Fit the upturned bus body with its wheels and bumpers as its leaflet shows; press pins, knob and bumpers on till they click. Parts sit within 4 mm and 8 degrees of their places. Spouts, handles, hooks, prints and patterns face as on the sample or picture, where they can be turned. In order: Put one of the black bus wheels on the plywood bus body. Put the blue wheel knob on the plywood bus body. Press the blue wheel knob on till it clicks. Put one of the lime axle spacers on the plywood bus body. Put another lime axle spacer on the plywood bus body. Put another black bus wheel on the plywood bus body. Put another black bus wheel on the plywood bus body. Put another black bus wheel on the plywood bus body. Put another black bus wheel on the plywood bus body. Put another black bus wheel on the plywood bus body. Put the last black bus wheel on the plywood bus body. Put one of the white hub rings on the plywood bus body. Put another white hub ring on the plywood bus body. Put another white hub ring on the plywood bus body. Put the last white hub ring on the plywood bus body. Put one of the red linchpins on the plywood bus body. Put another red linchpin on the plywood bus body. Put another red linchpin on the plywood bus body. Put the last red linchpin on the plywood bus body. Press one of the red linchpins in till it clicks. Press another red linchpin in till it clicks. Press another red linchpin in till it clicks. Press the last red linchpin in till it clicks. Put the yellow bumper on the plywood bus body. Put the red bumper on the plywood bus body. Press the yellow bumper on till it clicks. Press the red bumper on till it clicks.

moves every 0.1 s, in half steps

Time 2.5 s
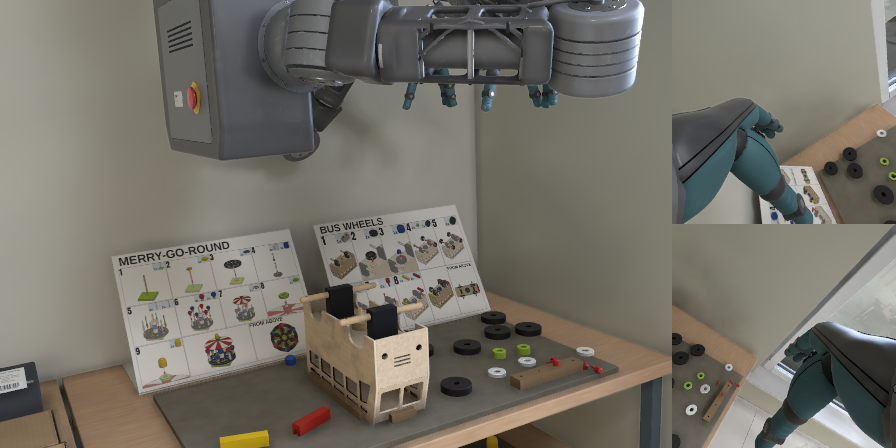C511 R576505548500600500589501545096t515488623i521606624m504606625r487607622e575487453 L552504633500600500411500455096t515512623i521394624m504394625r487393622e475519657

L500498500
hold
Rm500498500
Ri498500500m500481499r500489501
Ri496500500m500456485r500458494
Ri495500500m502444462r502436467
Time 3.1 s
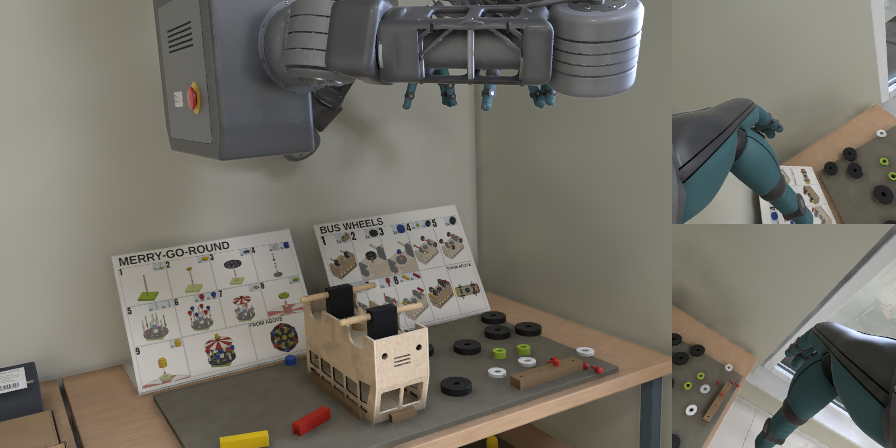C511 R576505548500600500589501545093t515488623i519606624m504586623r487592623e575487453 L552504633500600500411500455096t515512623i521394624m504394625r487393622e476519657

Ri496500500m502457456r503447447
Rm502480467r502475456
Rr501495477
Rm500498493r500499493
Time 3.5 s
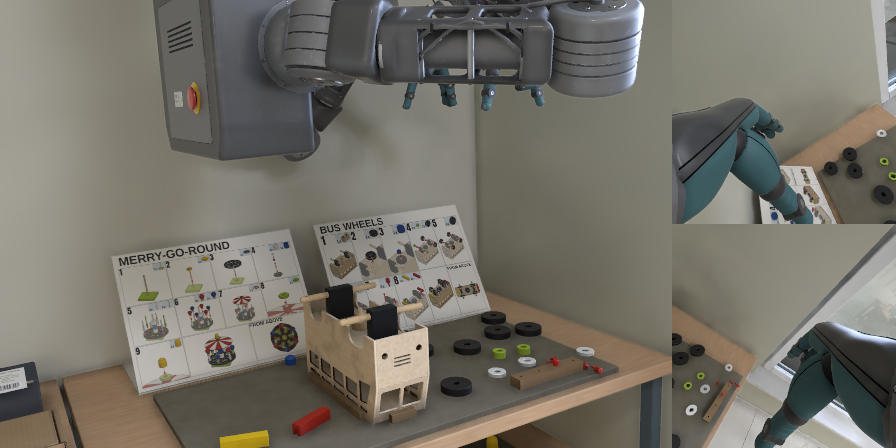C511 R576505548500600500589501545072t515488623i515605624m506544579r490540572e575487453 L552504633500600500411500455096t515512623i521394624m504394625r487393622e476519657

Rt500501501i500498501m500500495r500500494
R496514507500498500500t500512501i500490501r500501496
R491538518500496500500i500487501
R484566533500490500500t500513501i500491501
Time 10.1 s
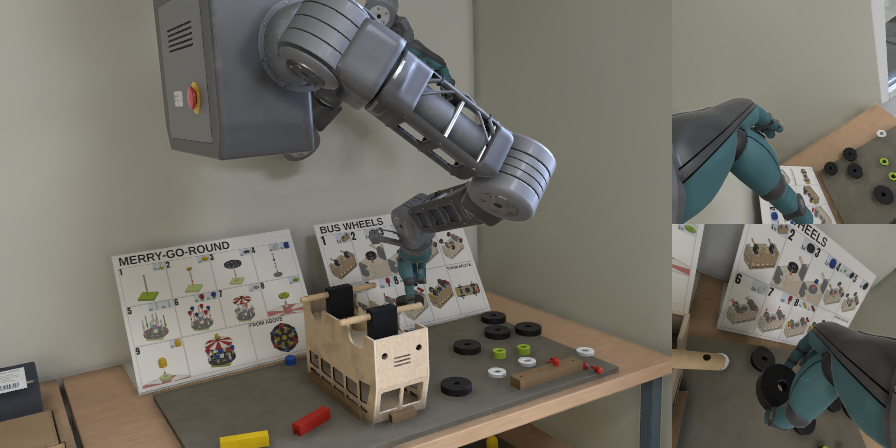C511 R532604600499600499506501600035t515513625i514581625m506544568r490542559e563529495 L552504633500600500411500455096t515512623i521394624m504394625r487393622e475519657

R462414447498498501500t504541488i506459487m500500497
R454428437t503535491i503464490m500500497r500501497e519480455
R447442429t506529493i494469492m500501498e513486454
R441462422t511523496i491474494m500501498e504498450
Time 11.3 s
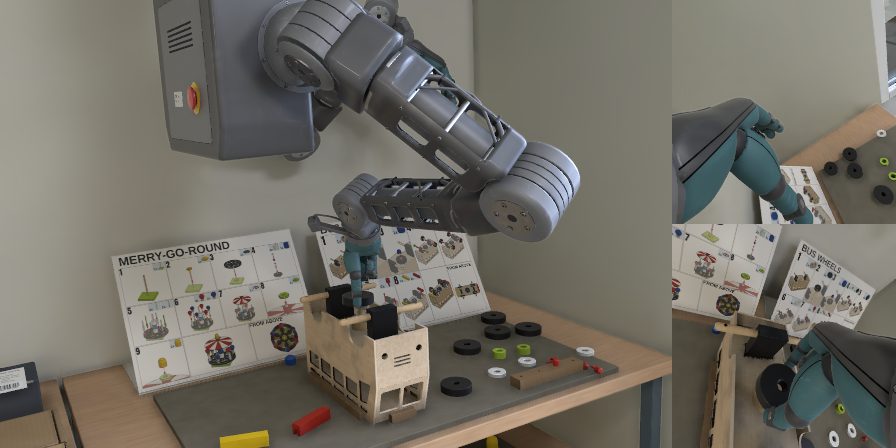C511 R506591564499600498505502600036t516512624i514581625m506545563r490543557e561531469 L552504633500600500411500455096t515512623i521394624m504394625r487393622e476519657

Rt501529494r500500499
R502500500500500500500i503472494m500500499
R501502502t501527495i502473495
R504506501502500499500t501525495i502474495
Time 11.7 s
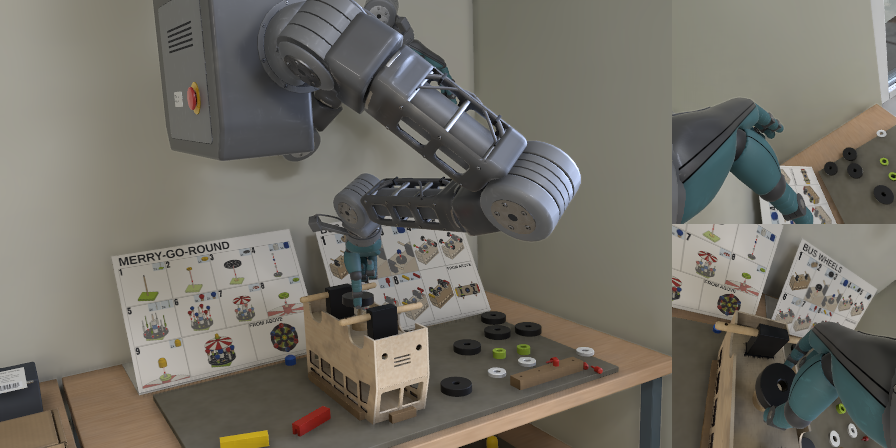C511 R506591564498600497505503600035t516513624i515581625m506545563r490543556e562530469 L552504633500600500411500455096t515512623i521394624m504394625r487393622e476519657

R506510501503500497500t501523496i502477496
R504514501t501520497i503479497
R500522500t500519497i502481497
R500532500t500518498i502482498
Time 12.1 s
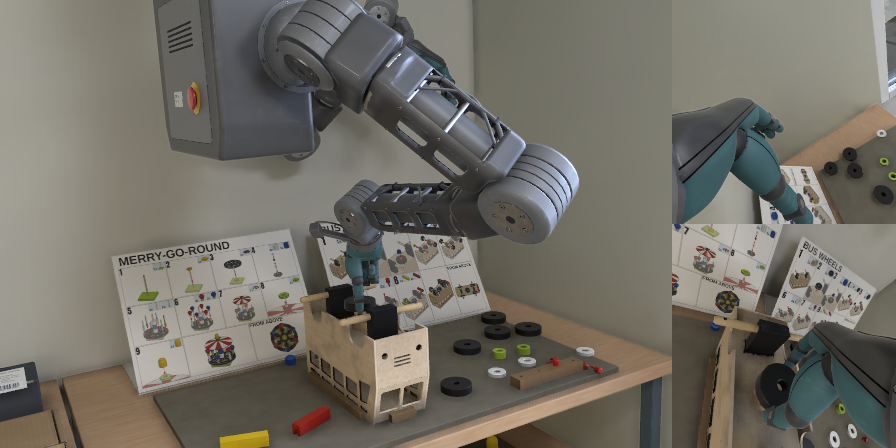C511 R506594564500600499505502600036t516513624i515581625m506545563r490543556e561531468 L552504633500600500411500455096t515512623i521394624m504394625r487393622e476519657

R500534498
R500524500t501519497i502480497e497504503
R500514500t501522496i502477496
R500506500t501525496i502475496
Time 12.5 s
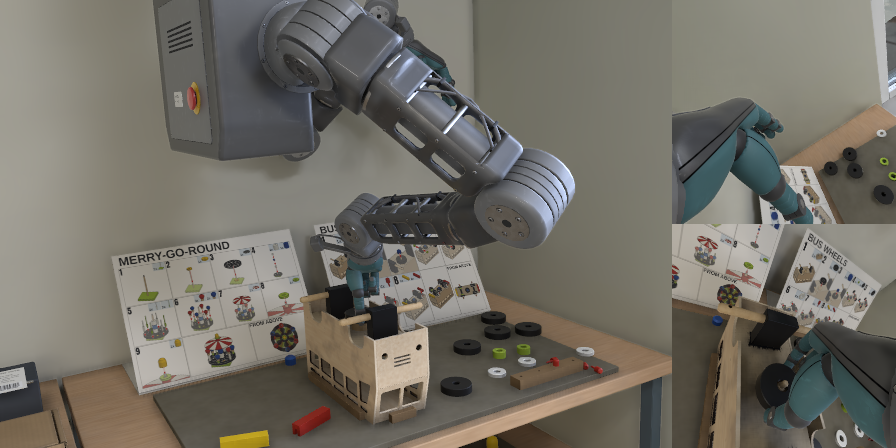C511 R507599564500600499505501600036t516512624i515581625m506545563r490543556e560532469 L552504633500600500411500455096t515512623i521394624m504394625r487393622e476519657

R500504500t501526495i502474495
Ri502473495
Ri503474495
R500500500
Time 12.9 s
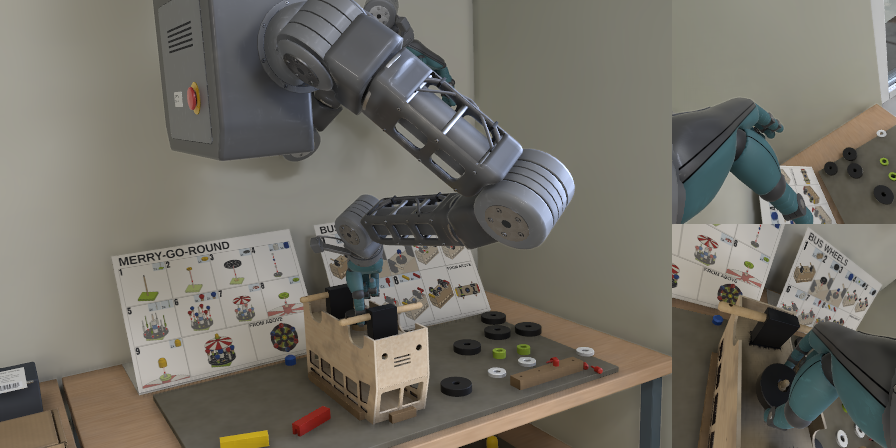C511 R506600564500600499505501600036t515513624i514581625m506545563r490543556e560533469 L552504633500600500411500455096t515512623i521394624m504394625r487393622e476519657

Rt501524496i503476496
Rt501512499i501487499
Rt500499500i499500500
Rt500498500i499502500
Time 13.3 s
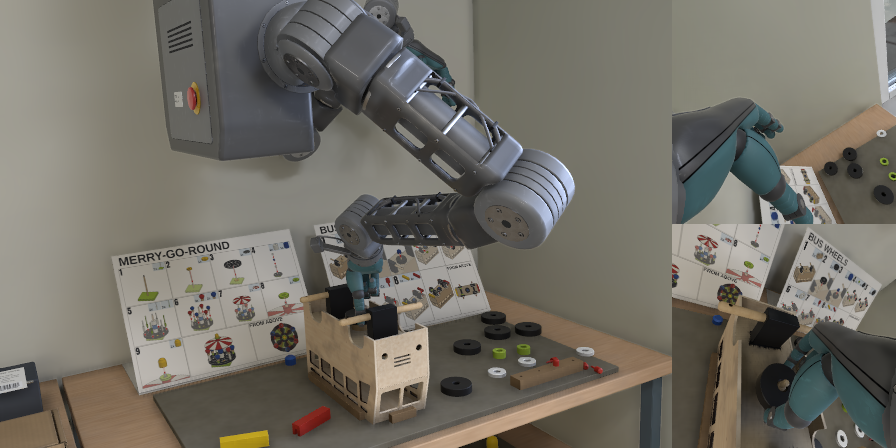C511 R506600564500600499505501600038t516511624i515582625m506545563r490543556e560533469 L552504633500600500411500455096t515512623i521394624m504394625r487393622e476519657

Rt500496500i499504500
Rt500493500i500507500m500499503r500499502
Ri501507500m500499506r500498506
Rt500496500i501503500r500498508
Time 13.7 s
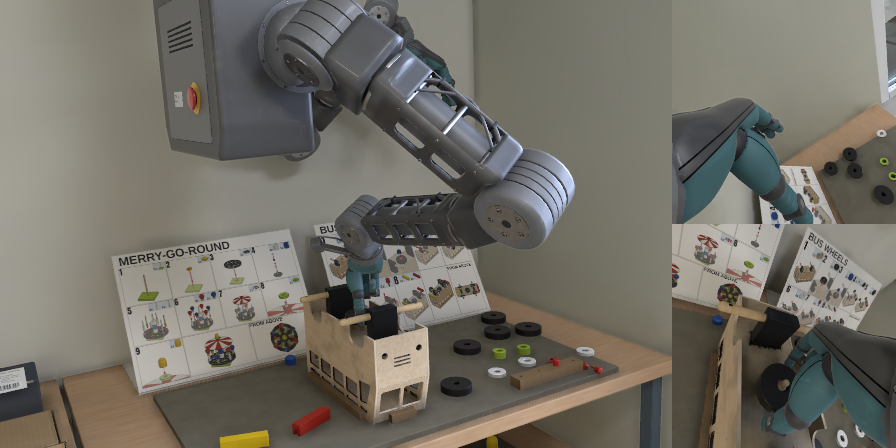C511 R506600564500600499505501600047t515505624i515589625m506544567r490541559e560533469 L552504633500600500411500455096t515512623i521394624m504394625r487393622e476519657

Rt500499500m500500506r500498506
Rm500500506r500499505
Rm500499505
hold
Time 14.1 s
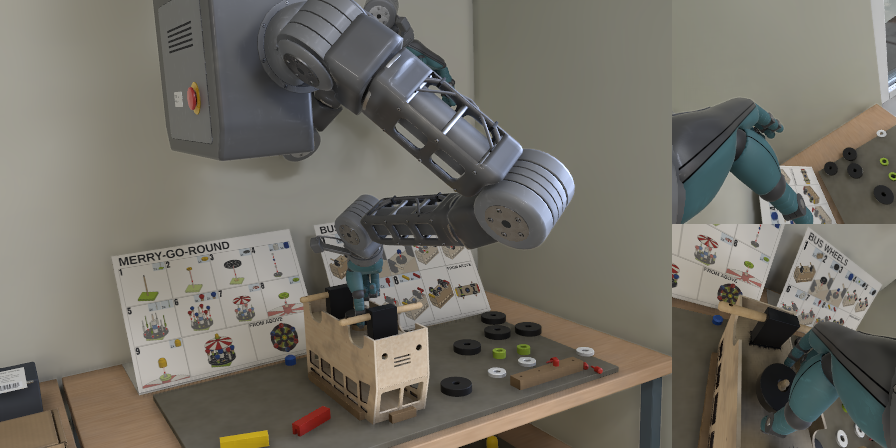C511 R506600564500600499505502600047t515504624i515589625m506544573r490540565e560533469 L552504633500600500411500455096t515512623i521394624m504394625r487393622e476519657

hold
R499474498m500500501
R497452497
R497458497
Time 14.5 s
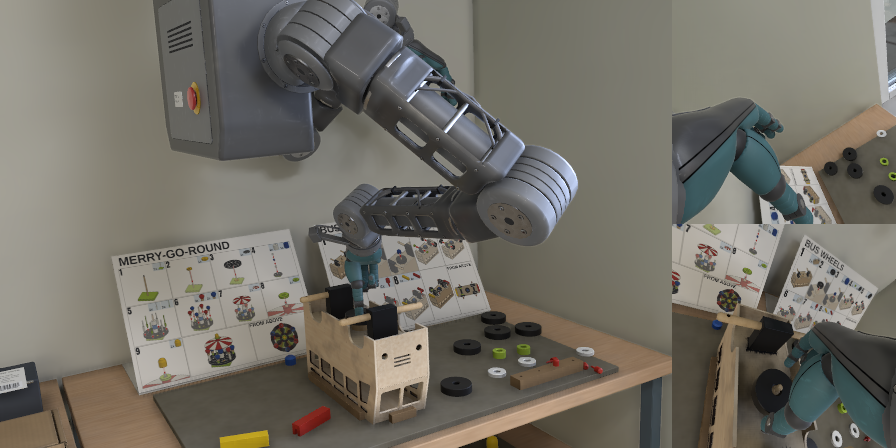C511 R506594564500600499505501600047t515504624i515589625m506543574r490540566e560532468 L552504633500600500411500455096t515512623i521394624m504394625r487393622e476519657

hold
hold
hold
R470484470501498496500t500511500i500488500
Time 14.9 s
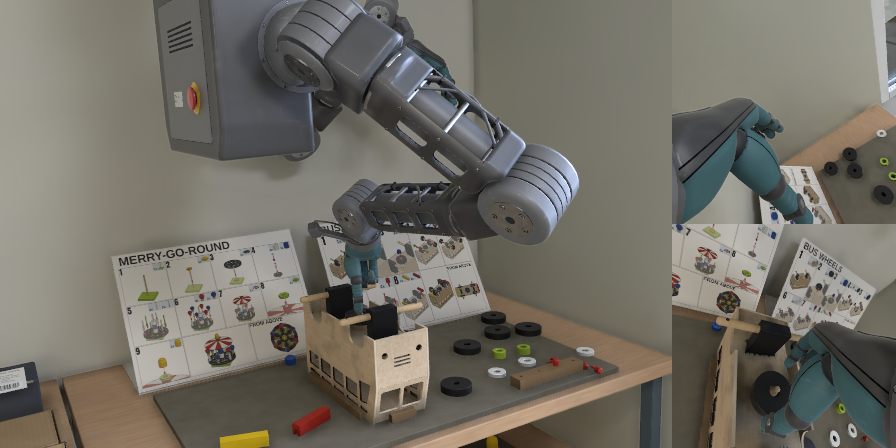C511 R506593564500600499505501600047t515504624i515589625m506543574r490540566e561531468 L552504633500600500411500455096t515512623i521394624m504394625r487393622e476519657

R438470441500496492500e485510478
R412474423500494490500t500511500i500489500e472522479
R407488434500492490500t500509500i500495500
R397498460499492487500t499498500i500498500
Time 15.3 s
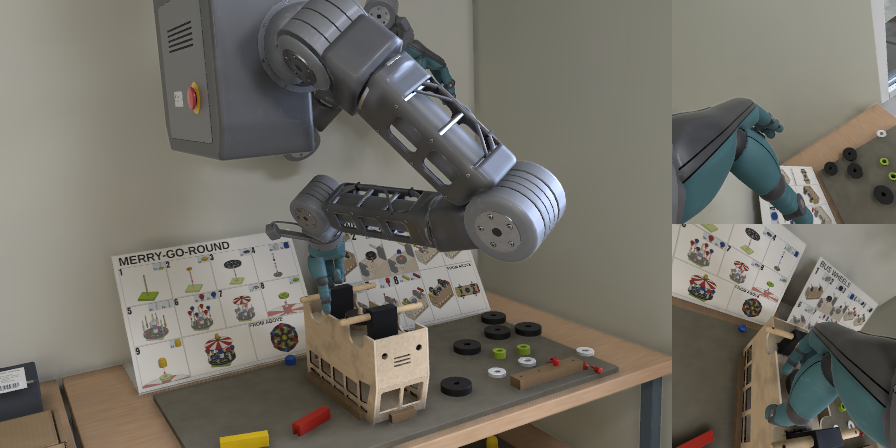C511 R489588550507600499500501600027t515517625i515576626m506543574r490540566e555536464 L552504633500600500411500455096t515512623i521394624m504394625r487393622e476519657

R390500493499492487500t500509499i501487498m500500498r500500499
R392502535501490488500t500503500i500497500m499500500r500500501e427572593
R406506563501490486500t501514498i501487498m500500499r500500499e426560609
R425516585501492486500t499500500i500504501m500500501r500500501e427546612
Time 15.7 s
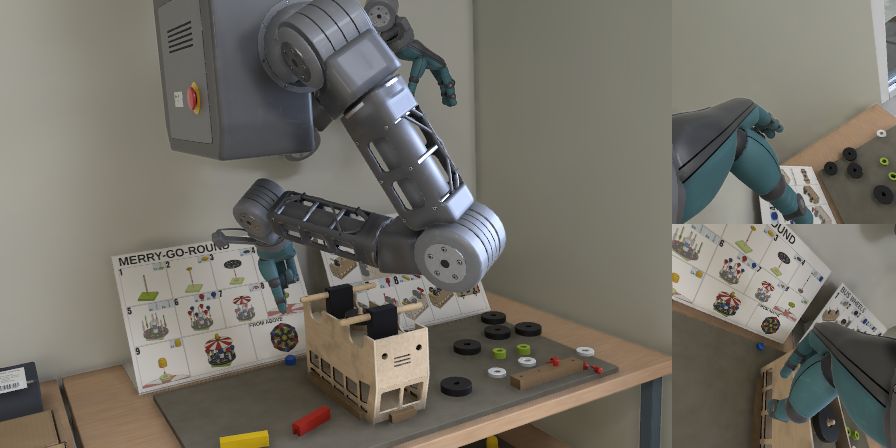C511 R469589558517599501494500600015t516525624i516567625m506543573r490540566e541550480 L552504633500600500411500455096t515512623i521394624m504394625r487393622e476519657

R440528594499492487500t500498500e432530599
R461544598499492489500i499507501e446516585
R478556598500494492500e458506570
R498568592501496494500e471500557
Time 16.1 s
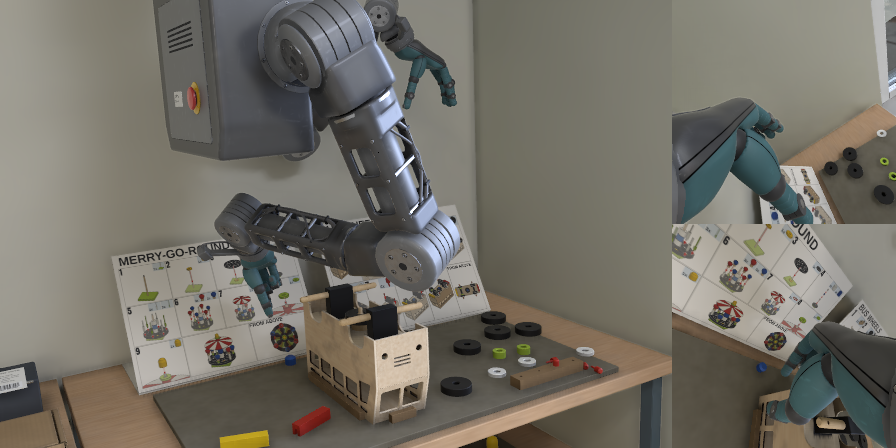C511 R461599577524597501489502599022t515521624i515573626m506543574r490540566e529554498 L552504633500600500411500455096t515512623i521394624m504394625r487393622e476519657

R509574589501496496500e478496548
R518578587e470502530
R521580583e449514508
R522586576e431520495
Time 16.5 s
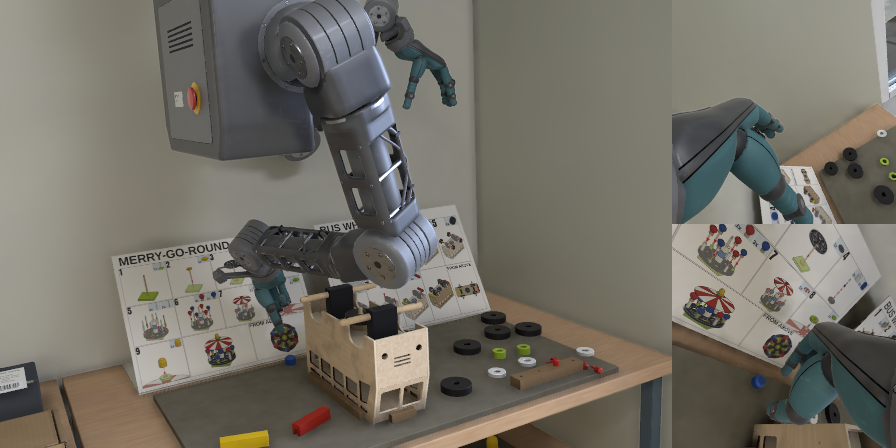C511 R464614595526597501488502599022t515521624i515573626m506543574r490540566e521555506 L552504633500600500411500455096t515512623i521394624m504394625r487393622e476519657

R521588567e423518495
R517576548e435512496
R510556525e452508494
R506530508
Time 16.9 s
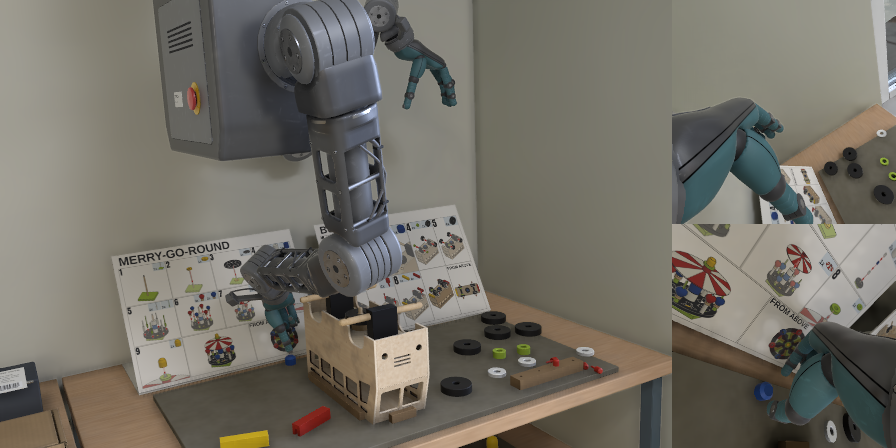C511 R467628604526597501488502599022t515521624i515573626m506543574r490540566e507557506 L552504633500600500411500455096t515512623i521394624m504394625r487393622e476519657

hold
hold
hold
R500512500502500500500
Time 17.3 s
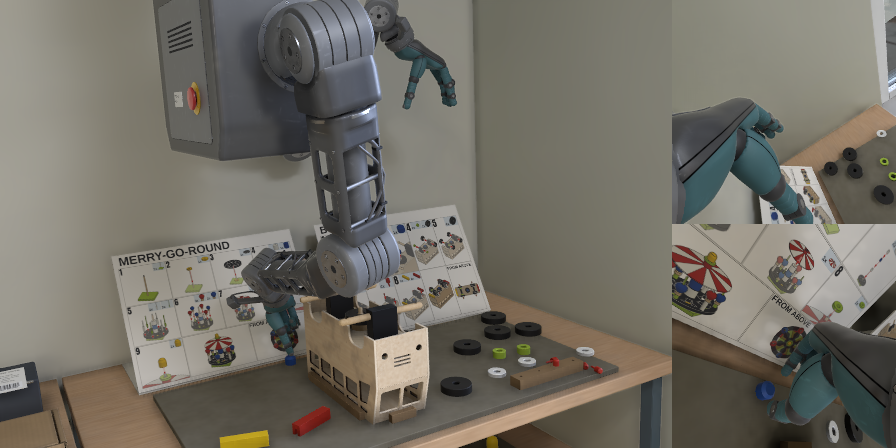C511 R467629604526597502488501599022t515521624i515573626m506543574r490540566e506557505 L552504633500600500411500455096t515512623i521394624m504394625r487393622e476519657

R500524500e481502493
R500530500e475504494
R500528500e474502496
R501522502e480502497
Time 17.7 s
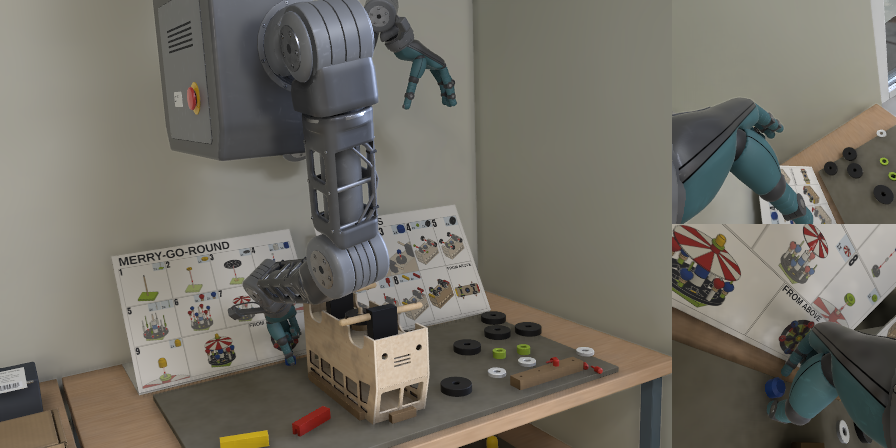C511 R467634604525597503488501599022t515521624i515573626m506543574r490540566e502558504 L552504633500600500411500455096t515512623i521394624m504394625r487393622e476519657

R500514500e483500496
R500508500e490502498
hold
hold
Rt500501500
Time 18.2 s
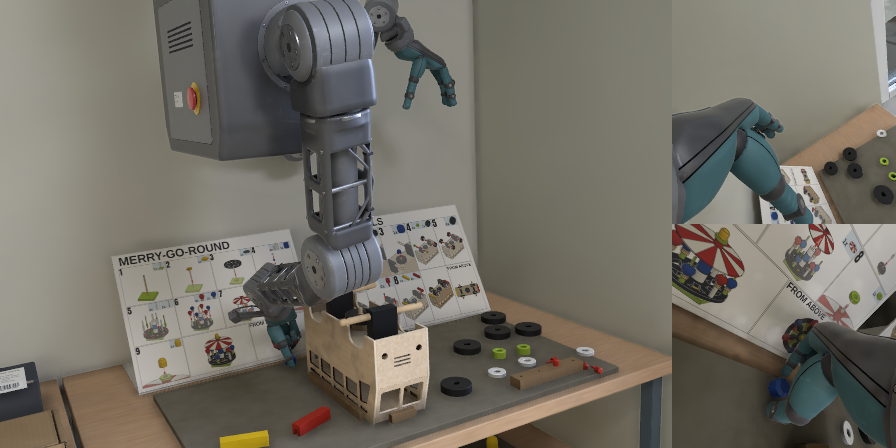C511 R467636604525597503488500599023t515520624i515573626m506543574r490540566e500558504 L552504633500600500411500455096t515512623i521394624m504394625r487393622e476519657

Rt500507500i500494500
Rt500512500i501488500
Rt500512500i501487500
Rt500512500i500494500
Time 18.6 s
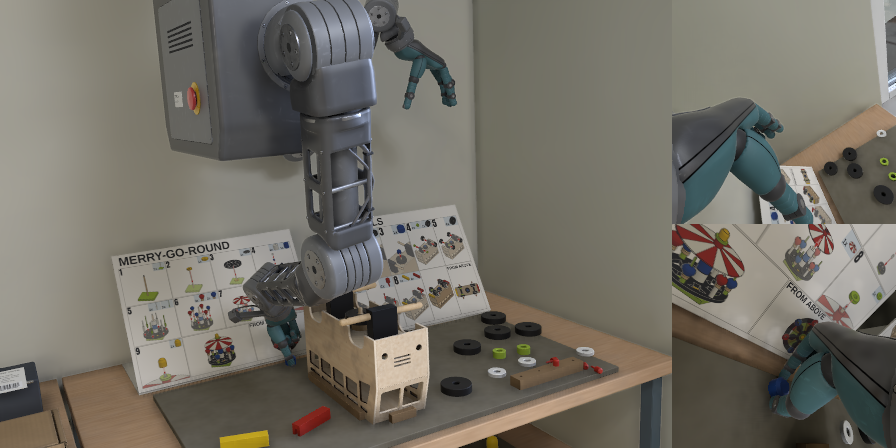C511 R467636604525597503488501599011t515528625i516564626m506543574r490540566e500558504 L552504633500600500411500455096t515512623i521394624m504394625r487393622e476519657

R500502500t501502500i500499500
Rt501506498i501492498m500500499r500500499
Rt502512496i502485495m500500497r500500497
Rt502517494i503480493
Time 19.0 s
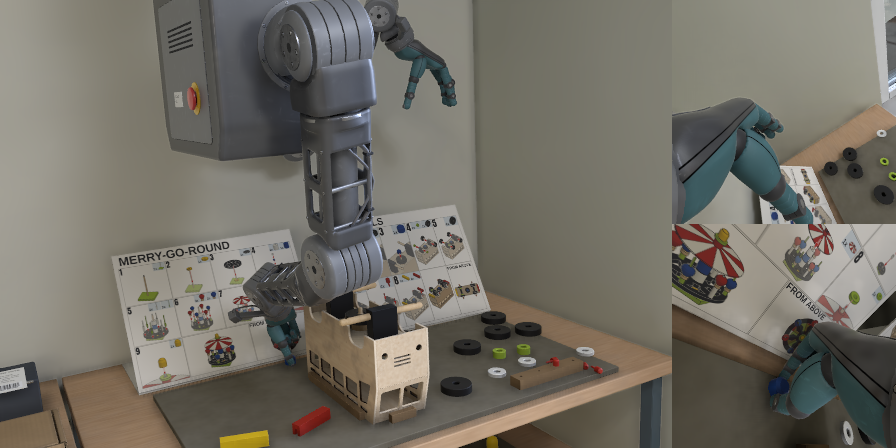C511 R467636605525597503488500599009t515529624i515563626m506543572r490540565e500558504 L552504633500600500411500455096t515512623i521394624m504394625r487393622e476519657

Rm500500497r500500497
Rt501517495i503480493m500500497r500500497
Rm500500497r500500497
Rm500500497r500500497
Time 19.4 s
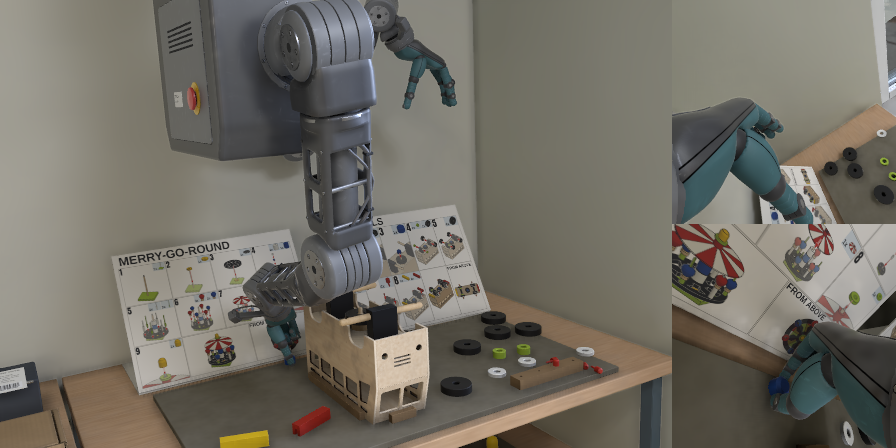C511 R467636605525597503488500599008t514530624i515563626m507544569r490540561e500558504 L552504633500600500411500455096t515512623i521394624m504394625r487393622e476519657

hold
R500496498t502516495m500500497r500501497
R500476498
R500448500
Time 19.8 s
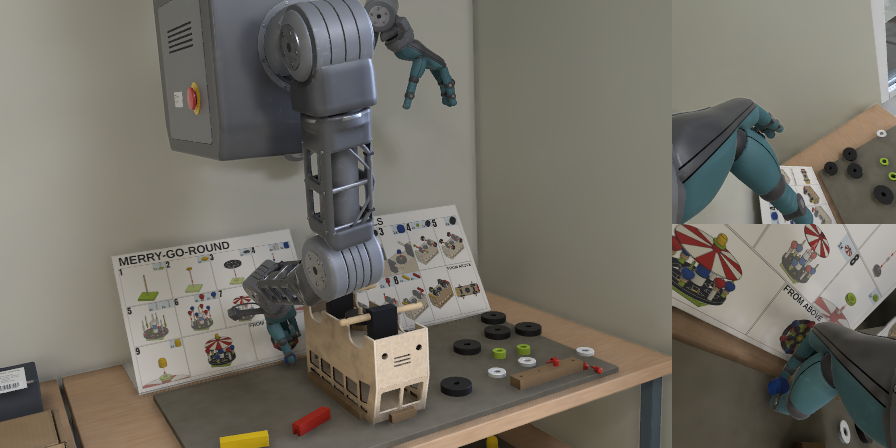C511 R467633604525597503488501599008t514530624i515562626m507544566r490541558e500558503 L552504633500600500411500455096t515512623i521394624m504394625r487393622e476519657

R499416504502500500500t502517495m500500497r500501498
R499400504e519502488
R500392500e518500492
R500392500m500501499r500501499e513500497
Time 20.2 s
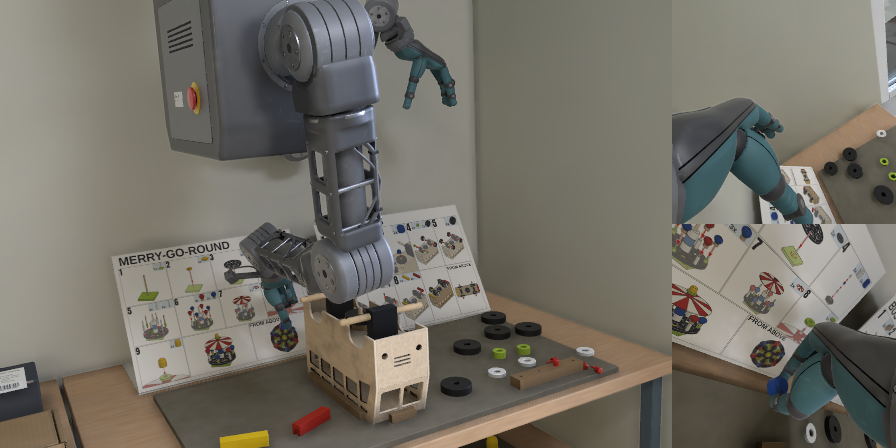C511 R467612604525597504488500599008t515530624i515562626m507544563r490542556e504559500 L552504633500600500411500455096t515512623i521394624m504394625r487393622e476519657

R505392497498504500500e506500500
R511394490498508500500e504500499
R527404474500514500500
R544422455500520500500
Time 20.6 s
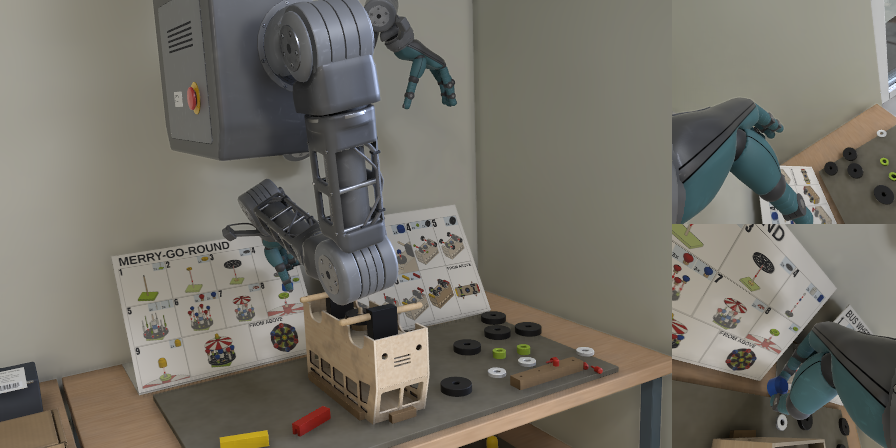C511 R471592601525597502495500600009t515530624i515562626m507545563r490543556e506559499 L552504633500600500411500455096t515512623i521394624m504394625r487393622e476519657

R559446438500524500500
R567464430499526498500
R574480426499528498500
R576492424498530500500e526500428
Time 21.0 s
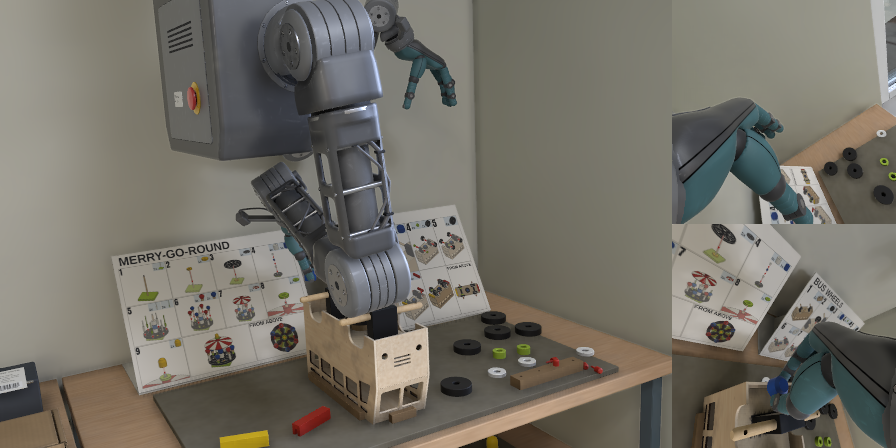C511 R485585586525597497513500599009t515530624i515562626m507545563r490543556e509560487 L552504633500600500411500455096t515512623i521394624m504394625r487393622e476519657

R576500424500530500500e529496425
R576506424500528498500e529490423
R575514424499524498500
R569522429498522500500
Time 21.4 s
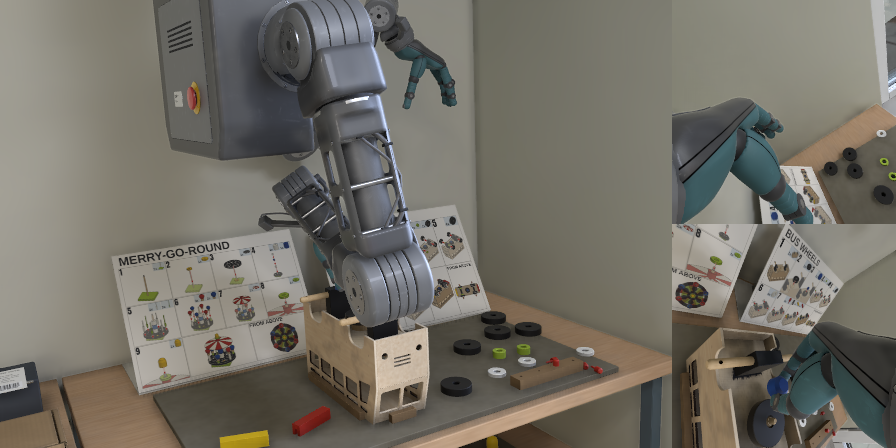C511 R500587570524597492532500595009t515530624i515562626m507545563r490543556e515558471 L552504633500600500411500455096t515512623i521394624m504394625r487393622e476519657

R552526447500516500500
R530526468500510500500
R511518488
R503508497499502498500
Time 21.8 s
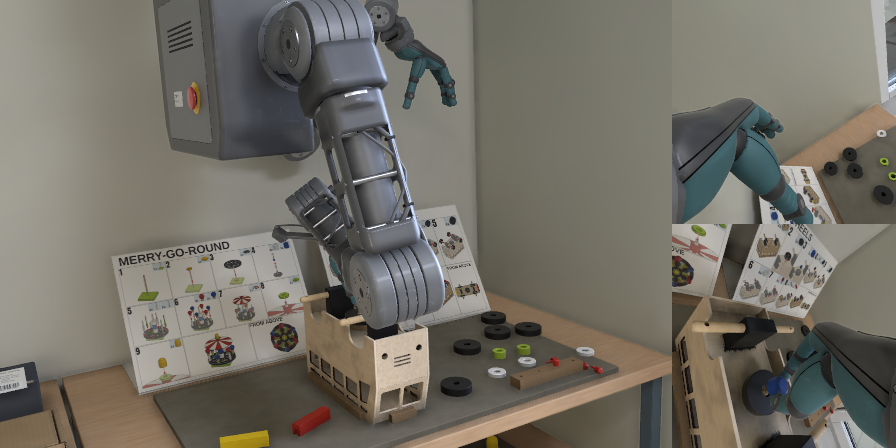C511 R506591564523597490538500593009t515530624i515562626m507545563r490543556e517556461 L552504633500600500411500455096t515512623i521394624m504394625r487393622e476519657

hold
hold
R500502500
R502506500
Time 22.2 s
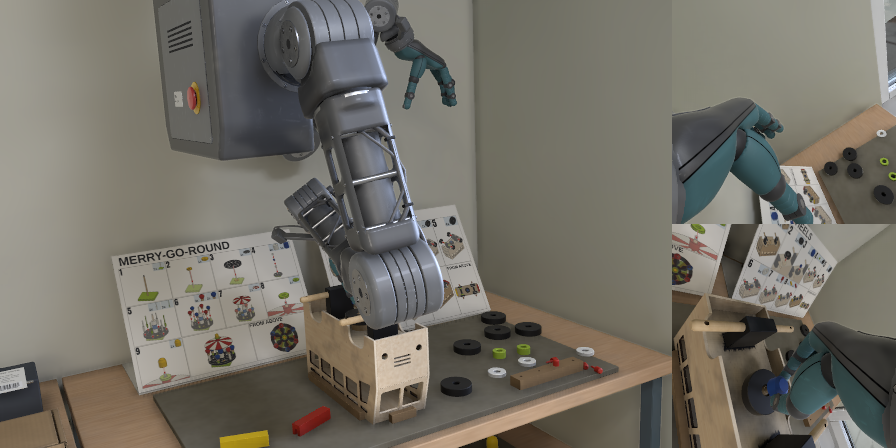C511 R506591564524597490538500593009t515530624i515562626m507545563r490543556e517556462 L552504633500600500411500455096t515512623i521394624m504394625r487393622e476519657

R504508501
R506510501498500500500
R503510503
R501510502
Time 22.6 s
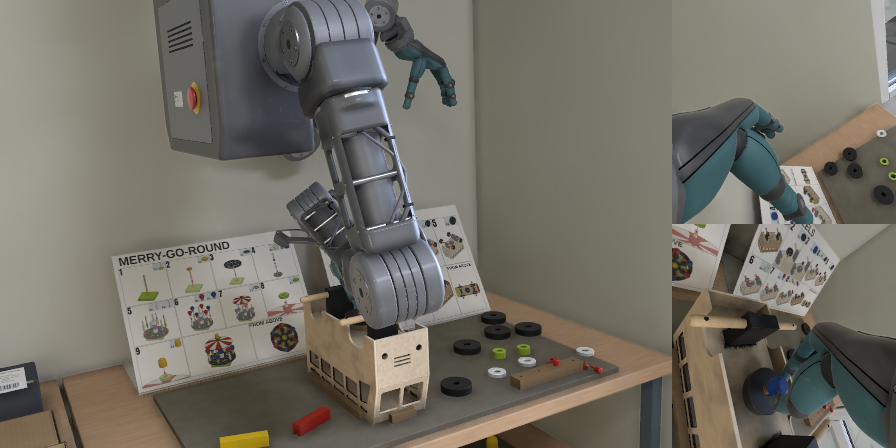C511 R507593565524596489538501593009t515530624i515562626m507545563r490543556e517556462 L552504633500600500411500455096t515512623i521394624m504394625r487393622e476519657

R500512500
R500512498
R500512500
R500510500
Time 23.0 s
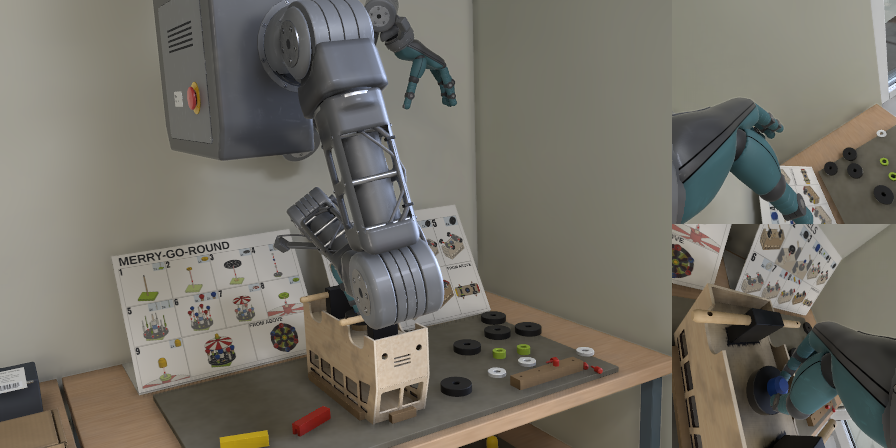C511 R507596565524596489538501592009t514529624i515561626m507545563r490543556e517556462 L552504633500600500411500455096t515512623i521394624m504394625r487393622e476519657

R500510500
R498510500
R500500500
hold
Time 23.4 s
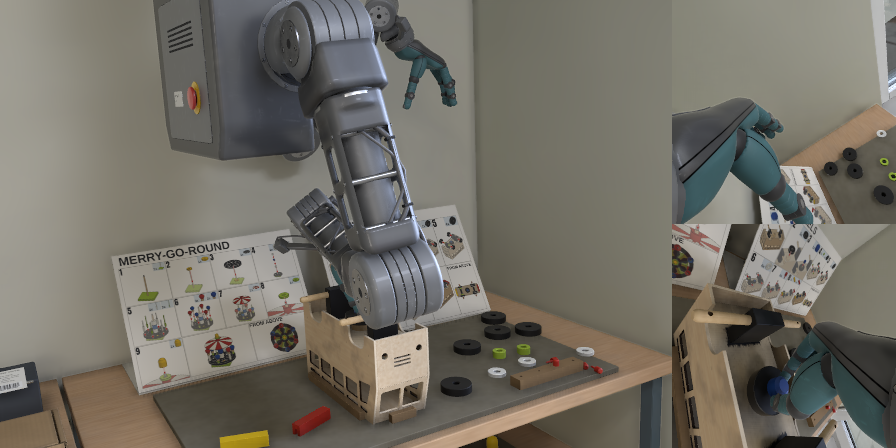C511 R507596565524596489538501593009t514529624i515561625m507545563r490543556e517556462 L552504633500600500411500455096t515512623i521394624m504394625r487393622e476519657

hold
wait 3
Rt501515496i502485495
Rt500506498i501494498
R498500500t500499500i500501500
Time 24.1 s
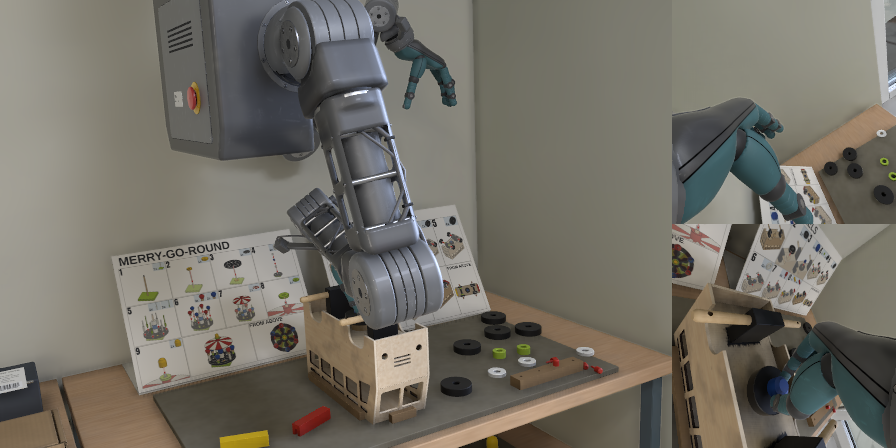C511 R507596565524596489538501593009t514529624i515561625m507545563r490543556e517556462 L552504633500600500411500455096t515512623i521394624m504394625r487393622e476519657

Rt500497500i500503500
Rt501496500i500504500
Rt501493500i500509500m500500502r500499504
Rt501495500m500499507r500497506
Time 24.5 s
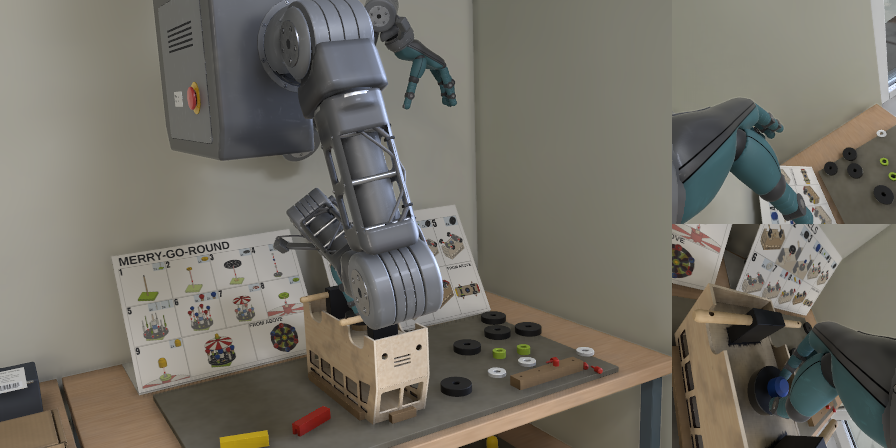C511 R507596565524596489538501593016t515524624i515566625m507545563r490543556e517556462 L552504633500600500411500455096t515512623i521394624m504394625r487393622e476519657

Rt501498500i500505500m500499509r500498508
hold
Rt500501500m499500505r500500504
hold
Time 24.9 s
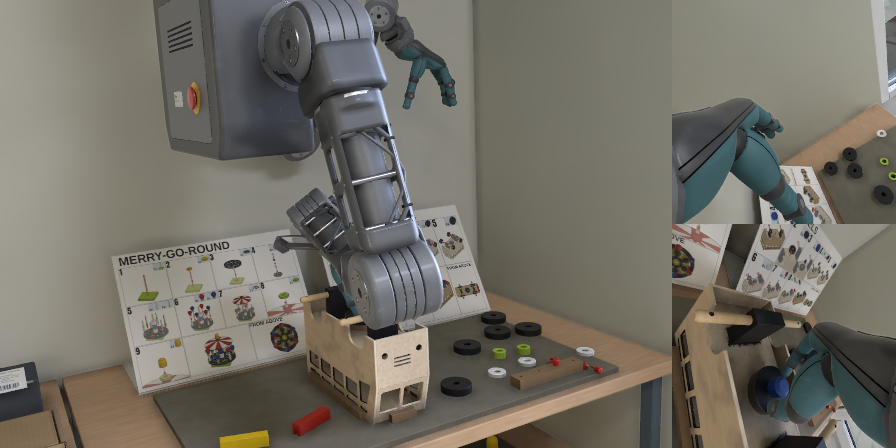C511 R507596565524596489538501593020t515522624i515571625m506543573r490540565e517556462 L552504633500600500411500455096t515512623i521394624m504394625r487393622e476519657

Rr500500502
Rm500500501
hold
R500482498
R499460498
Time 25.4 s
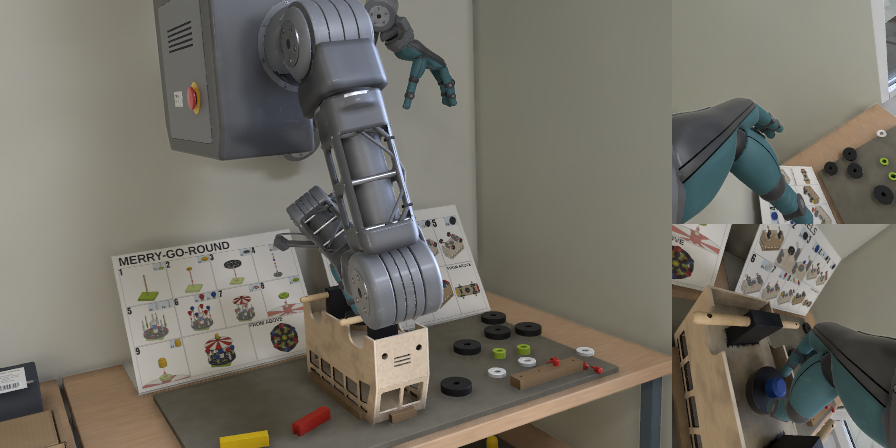C511 R507593565524596489538501593020t515522624i515571625m506543574r490540566e517556462 L552504633500600500411500455096t515512623i521394624m504394625r487393622e476519657

R498462500
hold
hold
hold
Rt502501500i499502500
